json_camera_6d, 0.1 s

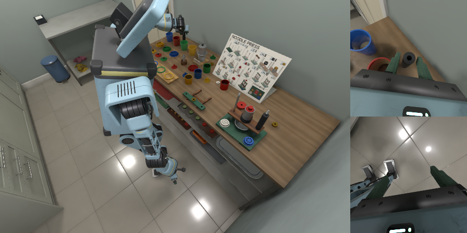R -10 469 1307, 8 59 80, 21 77 -60, 110. L 80 -766 1508, 19 -13 97, 98 12 -18, 43. Base. Camera 1716, -8 -60 -80
{"right": {"position": [-0.010, 0.469, 1.307], "rotation": [0.974, -0.218, 0.063, 0.212, 0.775, -0.596], "gripper": 0.110}, "left": {"position": [0.080, -0.766, 1.508], "rotation": [0.090, -0.984, -0.154, 0.977, 0.117, -0.178], "gripper": 0.043}, "base": [0.000, 0.000, 0.000]}

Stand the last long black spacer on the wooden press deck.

{"right": {"position": [-0.010, 0.469, 1.307], "rotation": [0.974, -0.218, 0.063, 0.212, 0.775, -0.596], "gripper": 0.110}, "left": {"position": [0.080, -0.766, 1.508], "rotation": [0.090, -0.984, -0.154, 0.977, 0.118, -0.178], "gripper": 0.040}, "base": [0.000, 0.000, 0.000]}
